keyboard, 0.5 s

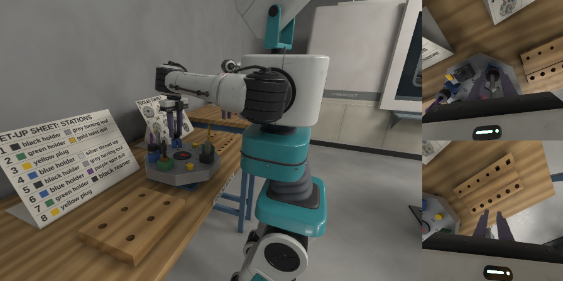R 87 279 1125, 0 100 0, 88 0 48, 24. L -162 325 955, 0 100 0, 65 0 76, 38. Base. Camera 472, 1 35 94, 100 -2 0

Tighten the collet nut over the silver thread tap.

L> r1 e12 x11
